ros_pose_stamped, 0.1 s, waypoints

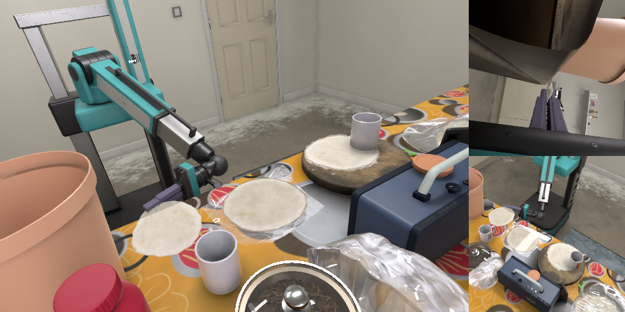R 640 -5 751, 29 -96 -2, 0 -2 100, 3. Camera 1330 -21 1246, -79 35 -50, 47 87 -12
pose: {position: {x: 0.6396, y: -0.0045, z: 0.7510}, orientation: {x: 0.706, y: 0.101, z: 0.103, w: 0.694}}
gripper: {position: 0.0030}

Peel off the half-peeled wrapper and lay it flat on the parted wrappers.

pose: {position: {x: 0.6377, y: -0.0037, z: 0.7512}, orientation: {x: 0.706, y: 0.100, z: 0.102, w: 0.693}}
gripper: {position: 0.0065}
